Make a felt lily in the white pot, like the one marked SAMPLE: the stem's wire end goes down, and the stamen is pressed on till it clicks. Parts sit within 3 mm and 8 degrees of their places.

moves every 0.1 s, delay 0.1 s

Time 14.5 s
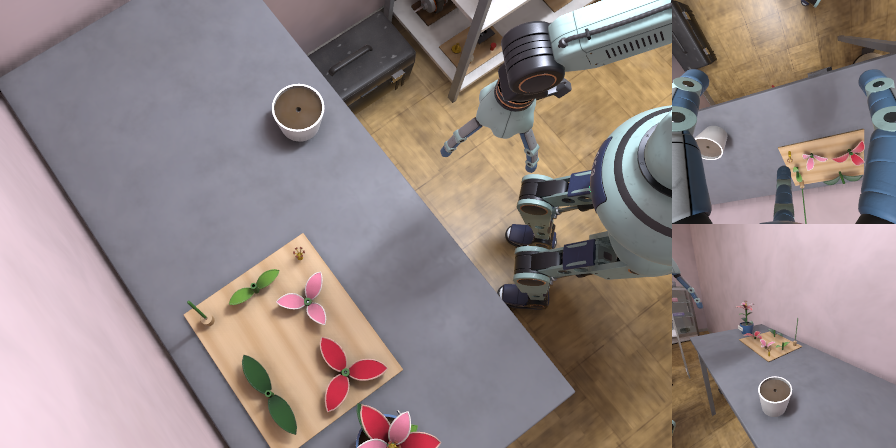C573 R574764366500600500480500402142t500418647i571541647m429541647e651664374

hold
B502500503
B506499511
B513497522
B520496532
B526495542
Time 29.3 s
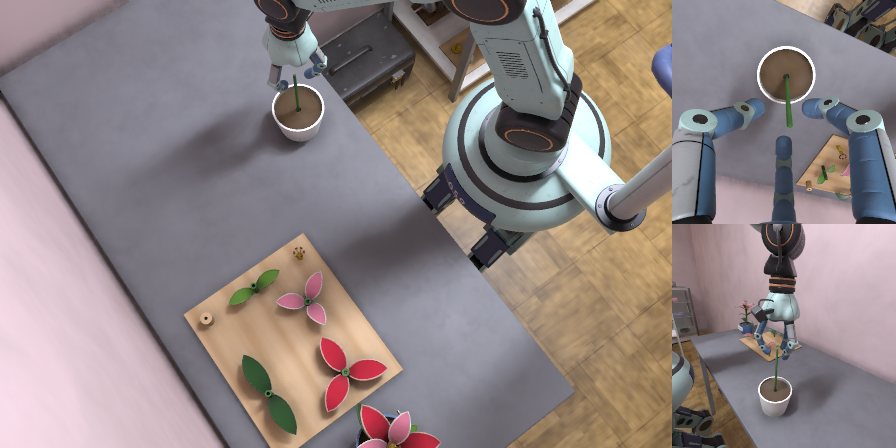C573 R488779406500600500544500410043t500470647i525514646m475514646e556670378

R498472483500501500500
R497482467500502500500
R496491454500503499500
R496500448499504499500
R495506447499504500500
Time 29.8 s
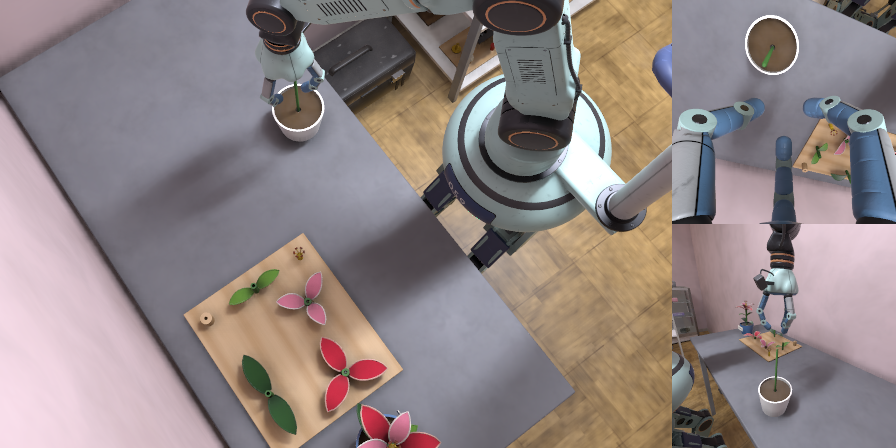C573 R486770387500600501540501408043t500470647i525515646m475514646e561668371

R495511448499504500500
R496513447499503500500
R496513447499503500500
R496514448499504500500
R496515449499504500500
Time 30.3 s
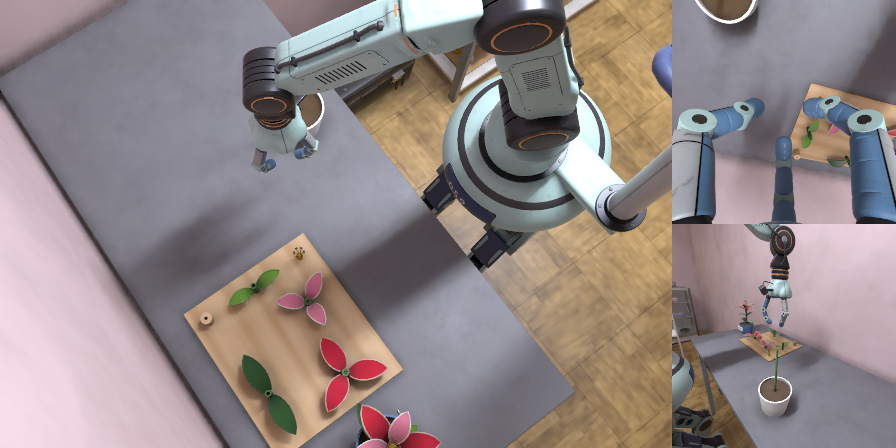C573 R484777359500600501533501406043t500470647i526515646m475514646e558670365

R496515448499504500500
R496515448499504500500
R496516447499504500500
R496516449499504500500
R496515449498504500500
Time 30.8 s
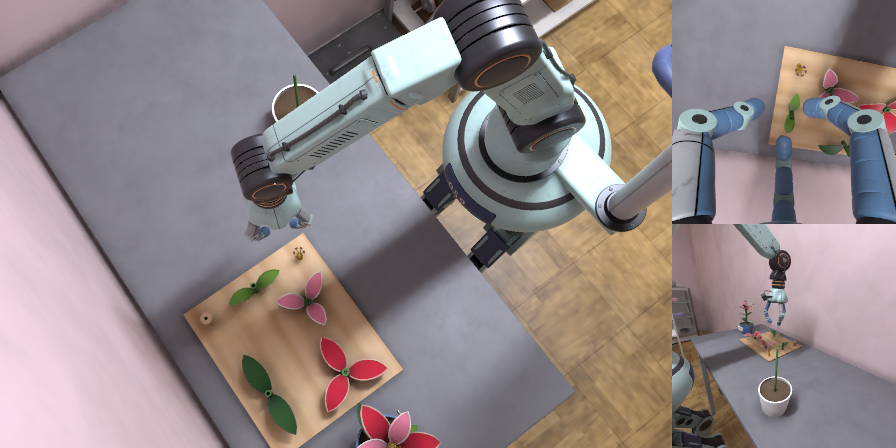C573 R482786327500600501525501403043t500470647i526515646m475514646e550675356

R496516448498503500500
R496516449499503501500
R496517449499504501500
R496517450499504500500
R496518450499504500500
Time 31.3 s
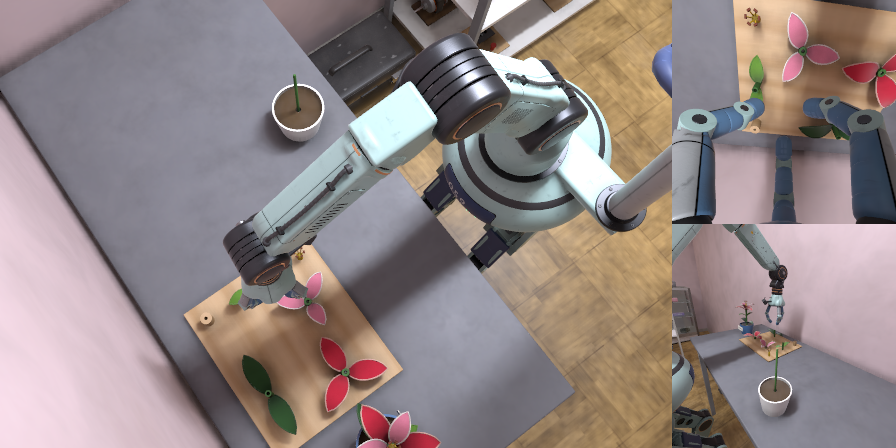C573 R480794299500600501518501402043t500470647i526515646m475514646e541685342

R496519450499504500500
R496520450499504500500
R496521452499503500500
R496522455499503501500
R496523458499503501500
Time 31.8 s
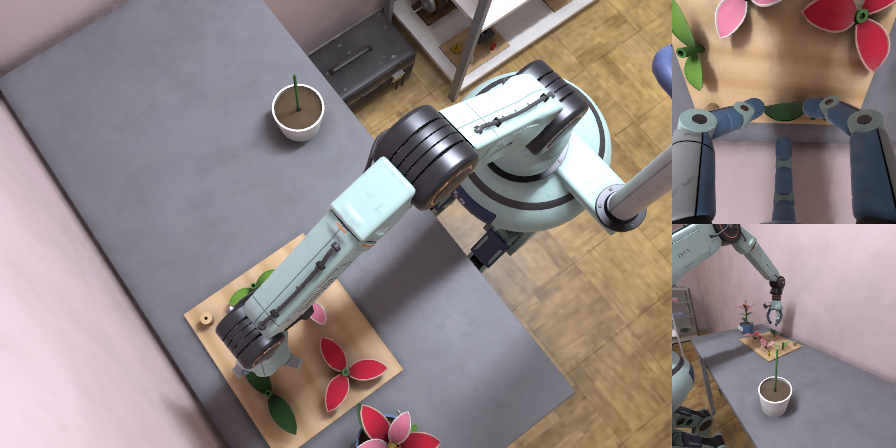C573 R478804275500600501512501401043t500470647i526515646m475514646e534701326

R497523467
R498521478
R499515489499500500500
R499510496
R499505499
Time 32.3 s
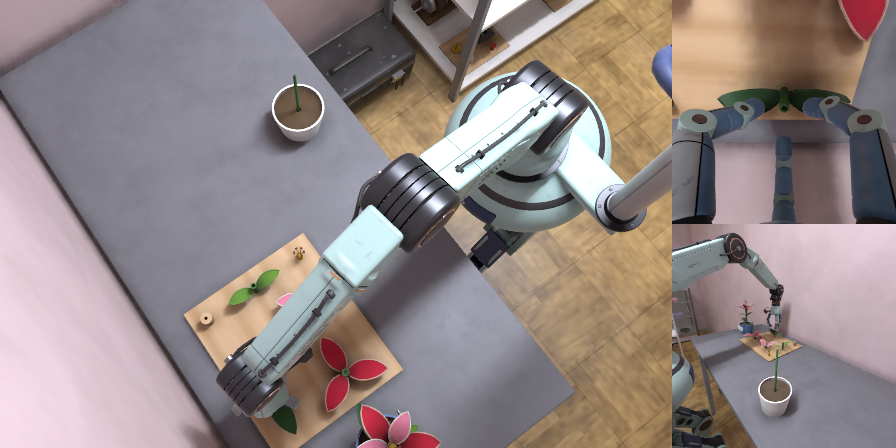C573 R477814264500600500511500401043t500470647i526515646m475514646e532712319

R500503500
hold
R500500500
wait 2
R499504500t500512500i490494500m510495500
R499509500
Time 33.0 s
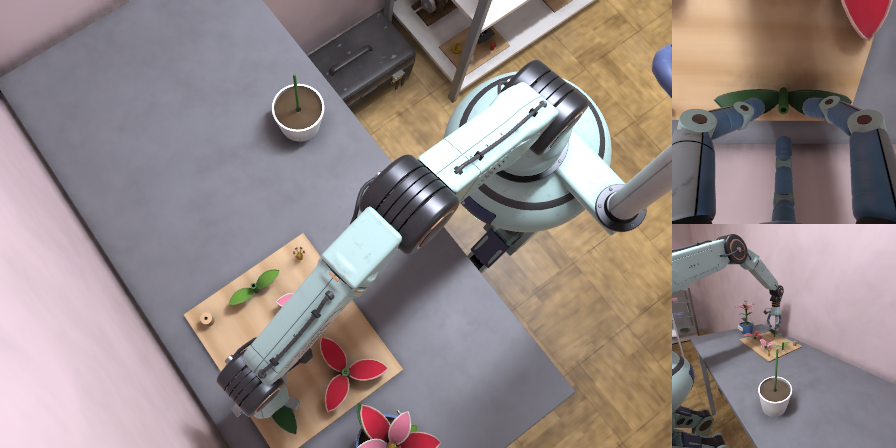C573 R477815264500600500511500401040t500472647i524514647m476514646e531713318

R499514500t500512500i490494500m510494500
R499516500t500510500i490494500m510494500
R500513500t500503499i496498499m503498499
R500508500t500504500i496498500m503498500
Rt500503499i497498499m503498499
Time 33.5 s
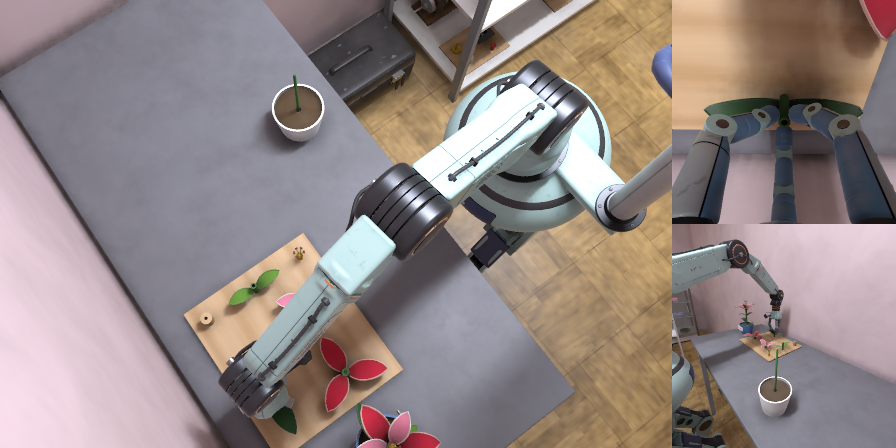C573 R477822264500600500511500401012t500486646i512507646m487507646e530717317

R500501500t500506498i493496497m507496497
Rt500500499i499499499m501500499
Rt500503498i495497497m504498498
Rt500505498i494497497m505497497
Rt500505498
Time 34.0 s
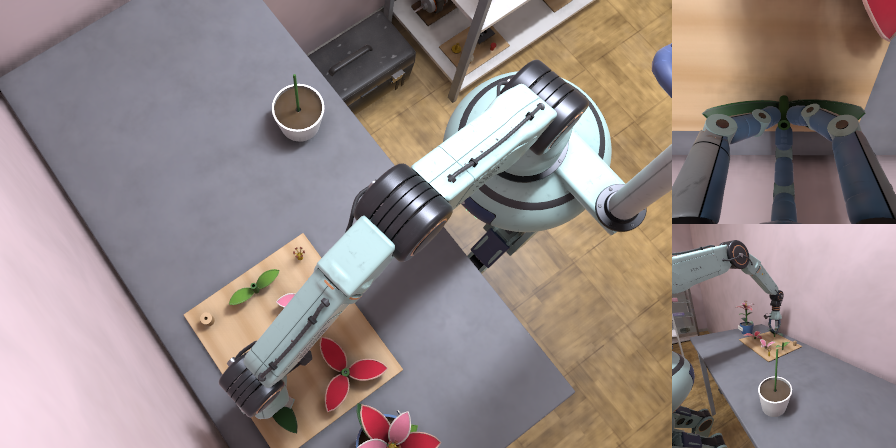C573 R477822264500600500511500401008t500488646i510506646m489506646e530717317

hold
Ri494496497
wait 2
R500496500
R500491500
R500484500
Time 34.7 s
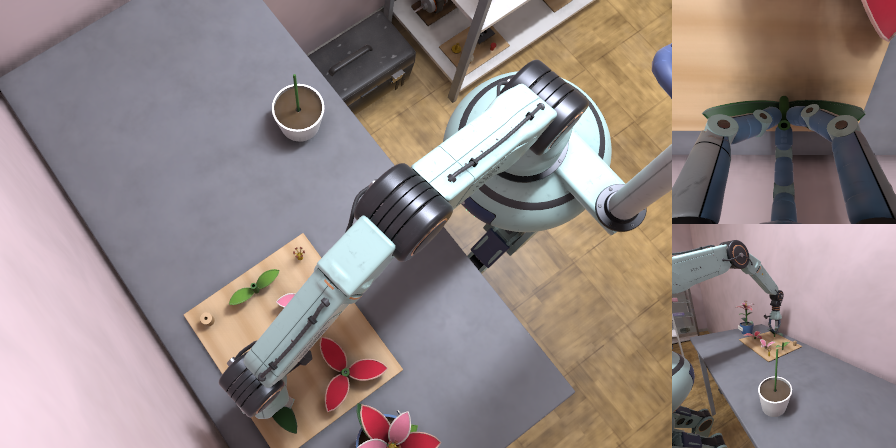C573 R477821264500600500511500401008t500489646i510506646m489506645e530716318

R500477501
R501470506
R501464513
R502463525
R503466536
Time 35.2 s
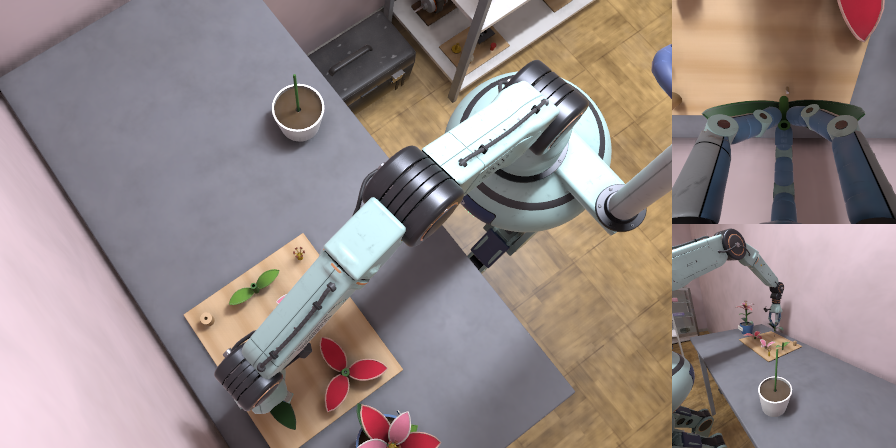C573 R477806268500600500511500401008t500489646i510506646m489506645e534704324

R503470543
R504474546
R504477547
R504479548
R504481550
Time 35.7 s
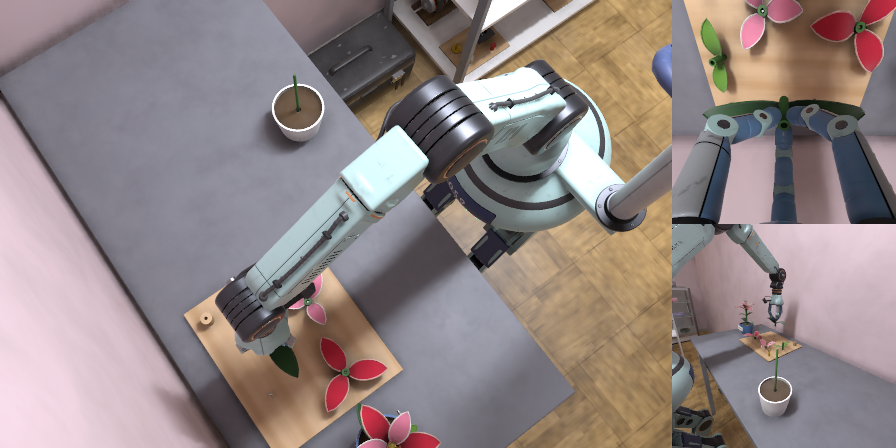C573 R479791292500600499511499401008t500489646i510506646m489506645e541686340

R504482550
R504483550
R504484551
R504485550
R504486551
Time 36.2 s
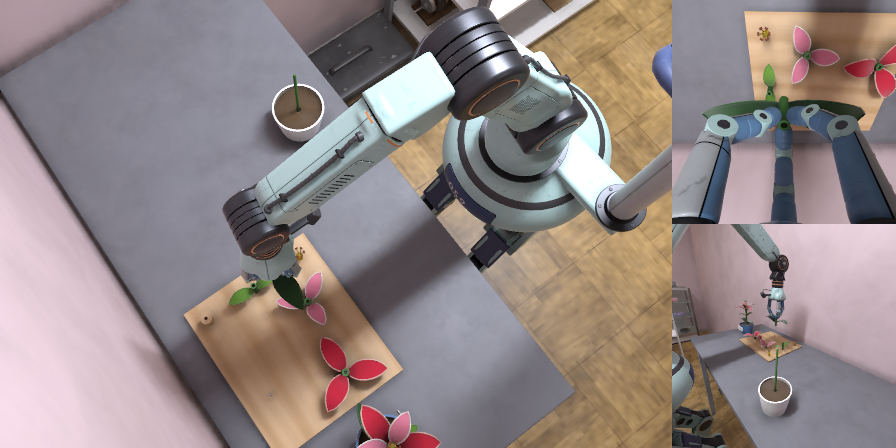C573 R481781320500600499511499401008t500489646i510506646m489506645e550675354

R504486552
R504486551
R504486552
R504487552
R504488552
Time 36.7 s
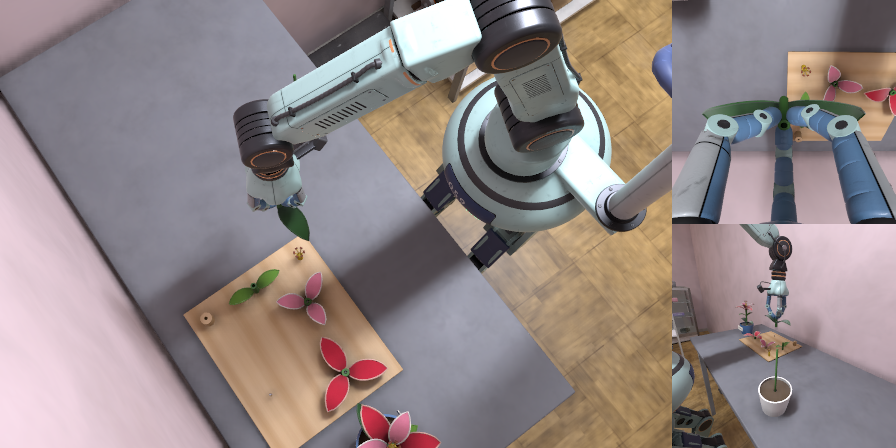C573 R484774348500600499511499401008t500489646i510506646m489506645e559670364

R504488551502500500500
R504488552
R504489553501500500500
R503490552
R503490552
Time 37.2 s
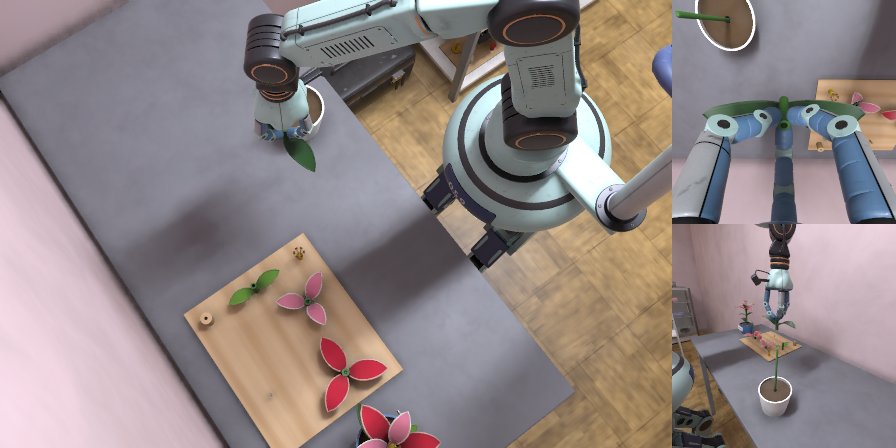C573 R486767377500600499511499401008t500489646i510506646m489506645e564667370

R504492550
R504494547
R502496539
R501497530
R501499520
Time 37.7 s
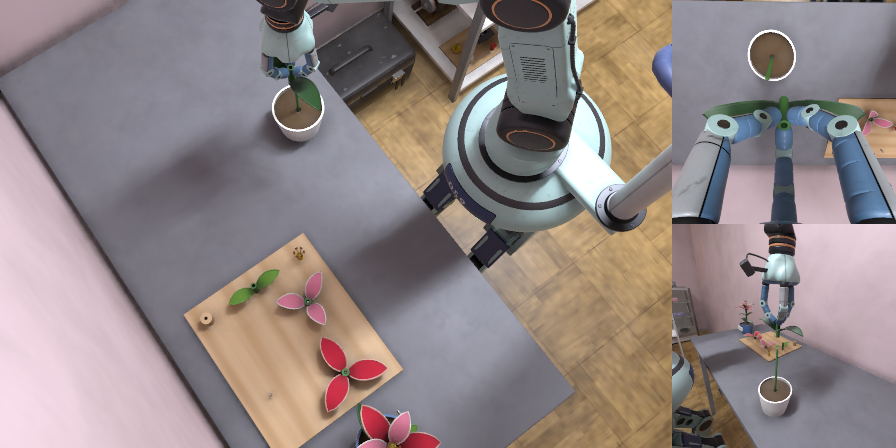C573 R488764401500600499511499401008t500489646i510506646m489506645e563668375

R501500512
R500500506
R500500502501500500500
hold
R500500500
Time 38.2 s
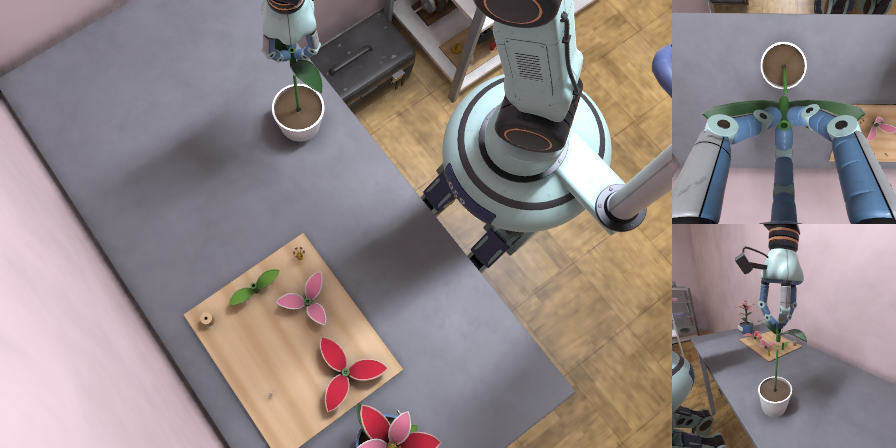C573 R488763406500600500511500401008t500489646i510506646m489506645e562668375

hold
hold
R500504499
R501508498500501500500i495495497m504497498
R501511498
R500511499500501500500
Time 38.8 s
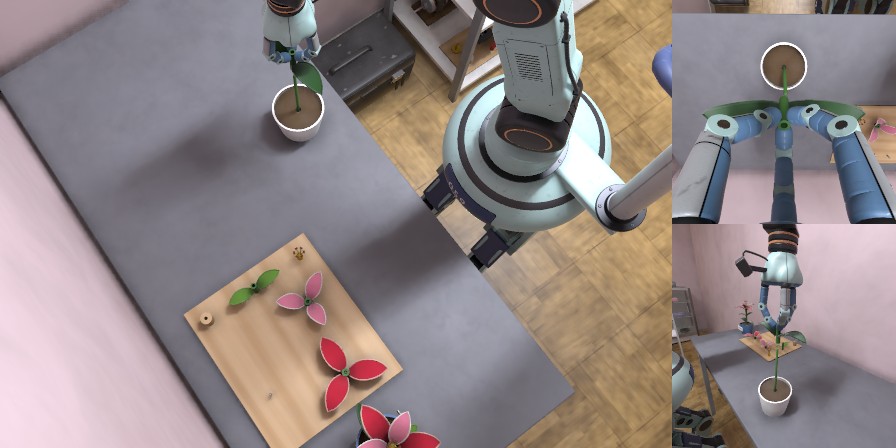C573 R489766405500600500510500400008t500488646i510505646m489506645e561668375

R500510499
R500508500
R500507500
R500505500
R500503500
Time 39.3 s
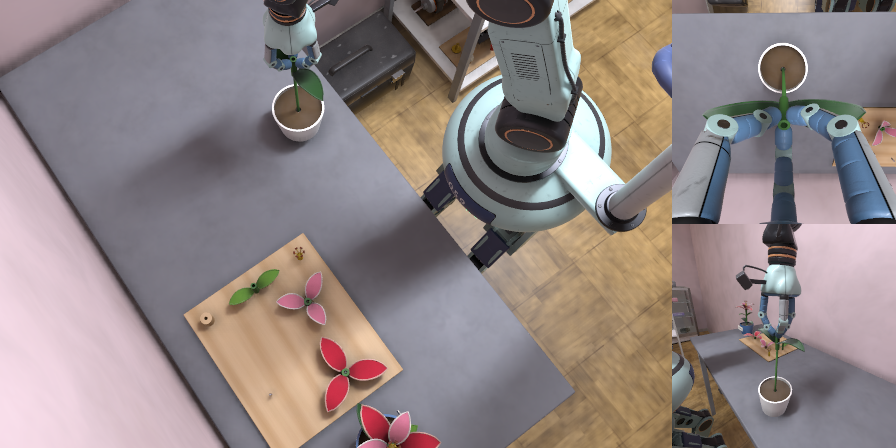C573 R489771405500600500509500400008t500488646i511505646m489506645e560669376

hold
hold
hold
R500507501
R500516501
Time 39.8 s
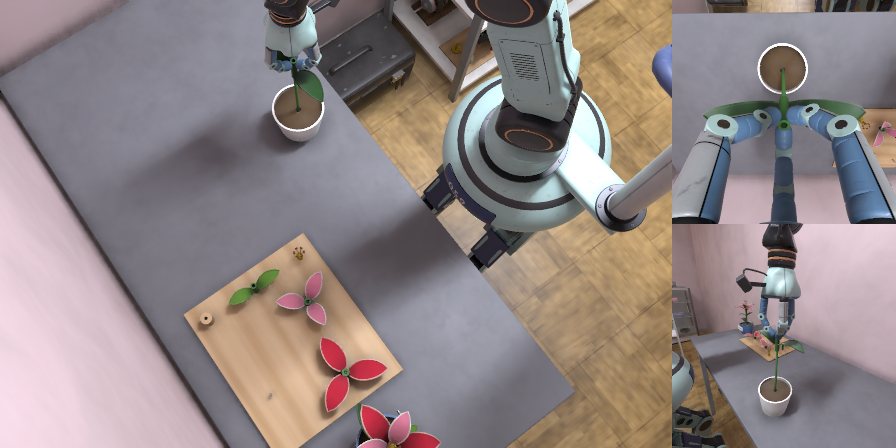C573 R489773405500600500509500400008t500488646i511505646m489506645e559669376

R499525501
R499533502
R499537502
R499537501
R500536500
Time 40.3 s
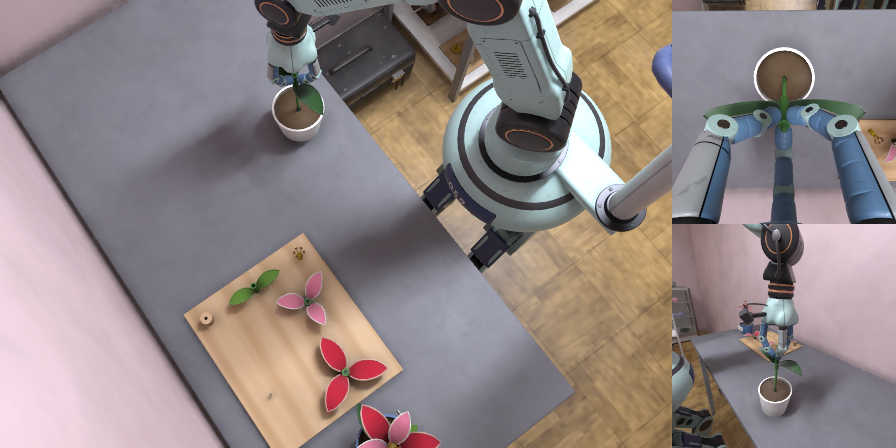C573 R488790406501600500509500400008t500488646i511505646m489506645e550673379

R500534500500501501500i494497497
R500528500
R500522500
R500516500
R500509500
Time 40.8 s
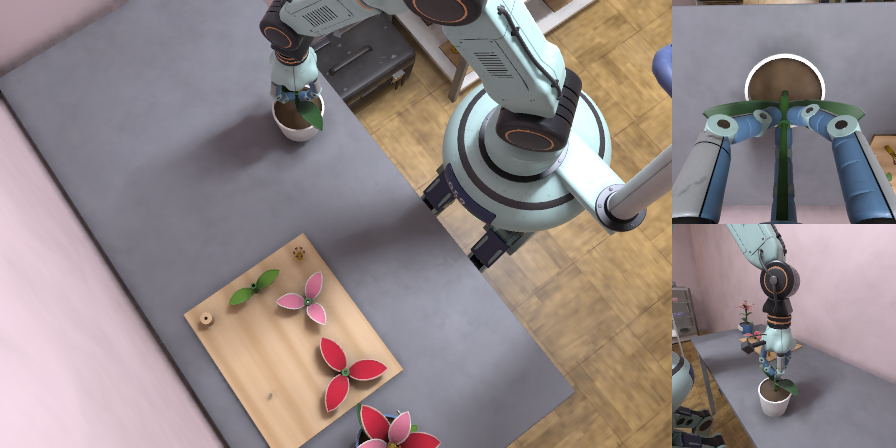C573 R488804406500600500509500400008t500488646i510506646m489506645e541678382

R500504500
hold
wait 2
Rt500502499i497498498m502499499
Rt500501500i499500500m501500500
Rt500498500i502501500m498501500
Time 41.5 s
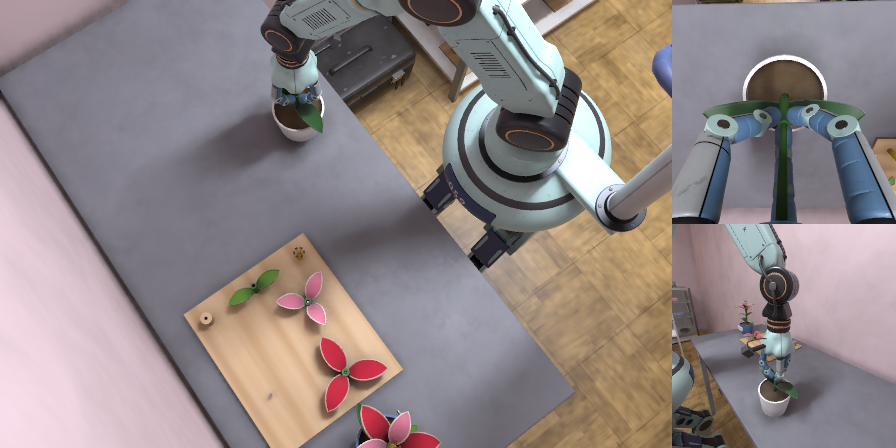C573 R488805406500600500509500400009t500488646i511506646m489506646e541678382

Rt500496500i504502500m496502500
Rt500489500i510505500m490505500
Rt500489500i509505500m492505500
Rm494504501
hold
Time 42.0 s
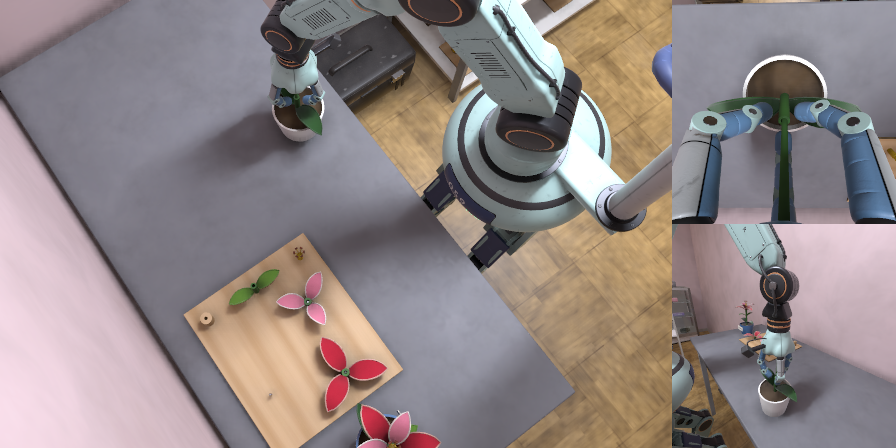C573 R488805406500600500509500400030t500476646i520511646m480511646e541678382

Rt500499501
hold
hold
hold
R500493500t500495500i505503501m495503500
R500484500
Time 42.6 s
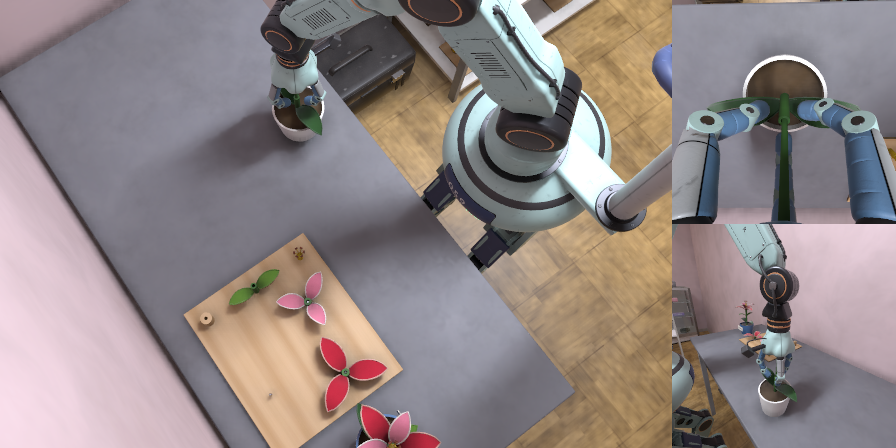C573 R488803406500600500509500400037t500473647i523513646m477513647e542677382

R500470500
R500458499500501500500
R501452499500507499500i501501500
R500451499499513499500
R499456495499515500500
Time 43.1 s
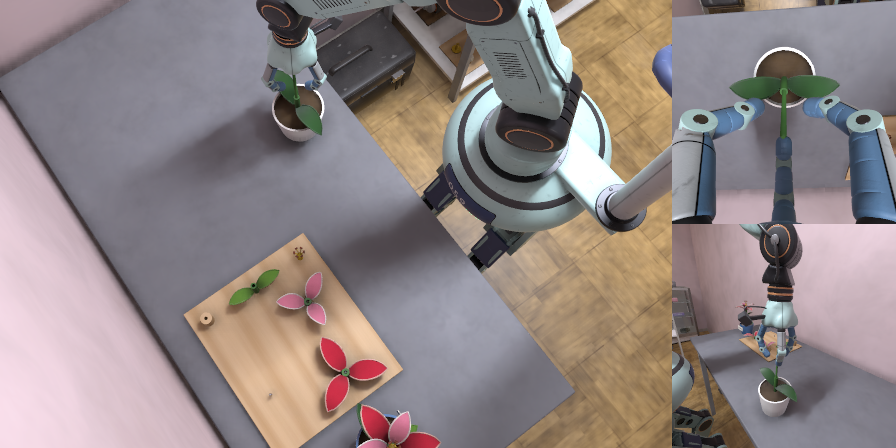C573 R488779406499600500495500400043t500470647i526515647m474515647e554671378

R497464489500515500500
R494475475500516499500
R491487461499517499500
R489498454499518500500
R489506453499519500500
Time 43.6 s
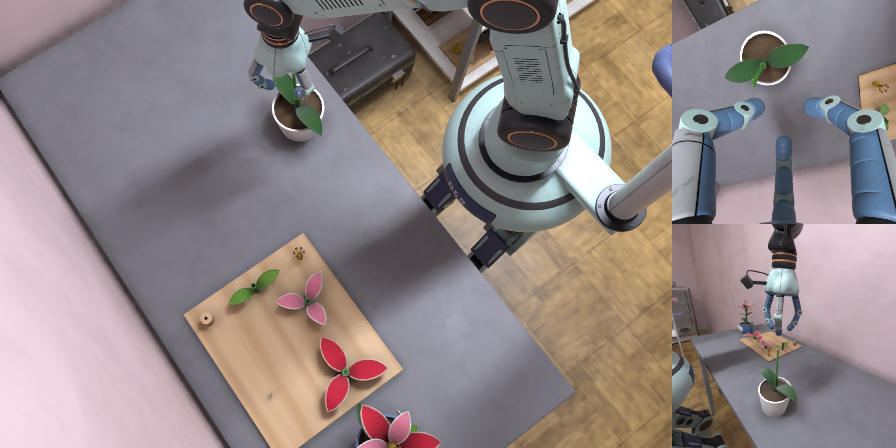C573 R484771388500600501464500407043t500470647i526515647m474515647e560669373

R489512453499519500500
R489516454499519500500
R490519455499519500500
R490520455499519500500
R490521456499519500500
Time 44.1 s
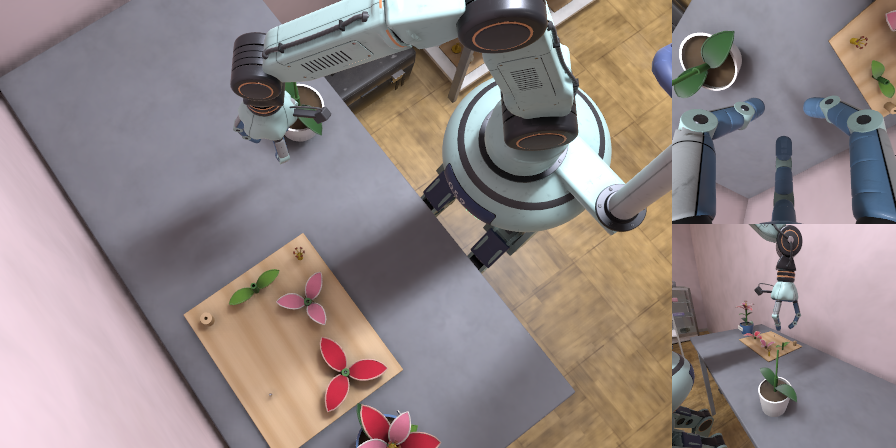C573 R479779365500600501435501424043t500470647i526515647m474515647e553672367

R490521457499519500500
R490522457499519500500
R490523457499518501500
R490524457499519501500
R491524458499519500500
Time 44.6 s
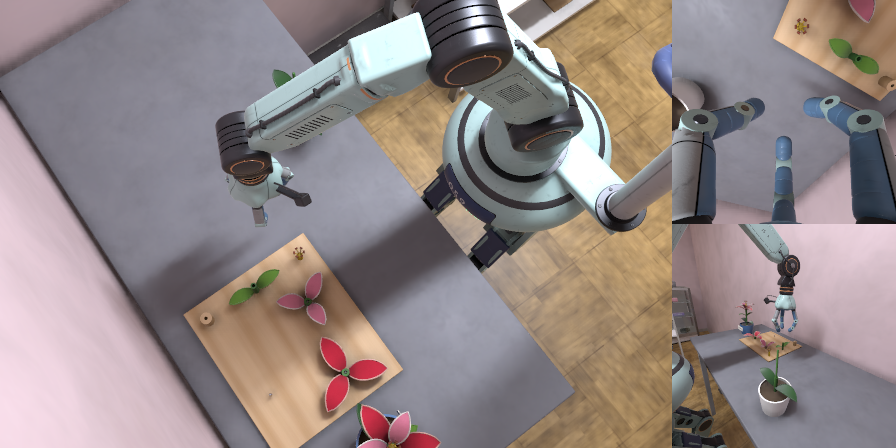C573 R474791342500600501413501451043t500470647i526515647m474515647e543679358

R490526459499519500500
R490527460499519501500
R491529462499518501500
R492530465499516500500
R494530473499511500500
